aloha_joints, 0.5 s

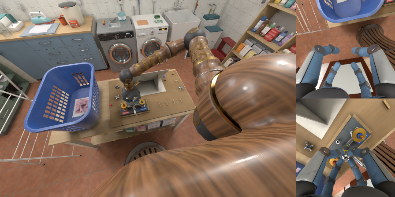R joints 40 89 -114 123 75 -71 -73, 520 -111 950, 0 0 -100, -93 36 0, 24, tips 0 -22 179, 22 0 179, 1 22 179, -22 0 179. L joints 102 100 -66 132 114 -100 144, 386 480 1306, 0 0 -100, 34 -94 0, 60, tips 0 40 178, 40 0 178, 0 -40 179, -40 0 178. Torso joints 427. Base. Head -28 58. Camera 96 -30 1657, 46 -25 -85, -47 -88 0
[1.778, 1.750, -1.152, 2.306, 1.991, -1.745, 2.520, 0.31, 0.000, 0.040, 0.178, 0.040, 0.000, 0.178, 0.000, -0.040, 0.179, -0.040, 0.000, 0.178, 0.690, 1.549, -1.983, 2.143, 1.316, -1.238, -1.275, 0.12, 0.000, -0.022, 0.179, 0.022, 0.000, 0.179, 0.001, 0.022, 0.179, -0.022, 0.000, 0.179, 0.427, 0.000, 0.000, 0.000, -0.489, 1.016]

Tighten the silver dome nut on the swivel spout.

[1.778, 1.749, -1.154, 2.308, 1.988, -1.744, 2.521, 0.31, 0.000, 0.040, 0.178, 0.040, 0.000, 0.179, 0.000, -0.040, 0.178, -0.040, 0.000, 0.179, 0.733, 1.447, -1.919, 2.143, 1.269, -1.347, -0.351, 0.05, 0.000, -0.010, 0.172, 0.006, 0.001, 0.170, -0.001, 0.003, 0.168, -0.004, -0.001, 0.169, 0.428, 0.000, 0.000, 0.000, -0.488, 1.016]
